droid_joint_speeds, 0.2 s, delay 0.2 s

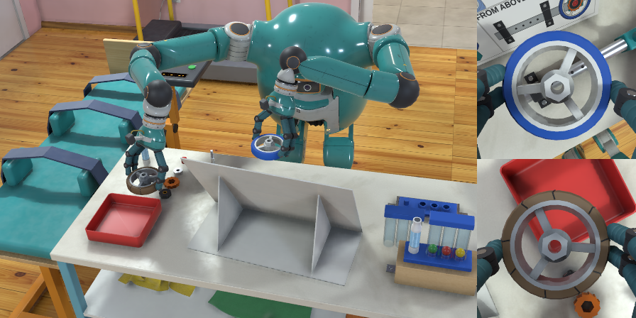R joints 105 76 -66 83 -104 87 -29, 649 -380 128, 34 -21 -92, -49 -87 1, 92, tips 0 -56 146, 12 53 147, -12 53 147. L joints 113 37 -55 99 -102 93 -42, 518 -57 169, 32 -24 -91, -59 -80 0, 92, tips 0 56 146, 12 -53 147, -12 -53 146. Torso joints 396. Base. Camera 1863 209 1128, -78 -21 -59, -20 98 -8

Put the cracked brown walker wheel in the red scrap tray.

[-0.06, -0.31, -0.07, -0.69, -0.15, -0.19, -0.01, 0.39, 0.000, 0.000, 0.000, 0.000, 0.000, 0.000, 0.000, 0.000, 0.000, 0.11, -0.32, -0.06, -0.45, -0.01, -0.15, -0.36, 0.39, 0.000, 0.000, 0.000, 0.000, 0.000, 0.000, 0.000, 0.000, 0.000, 0.000, 0.000, 0.000, 0.00]
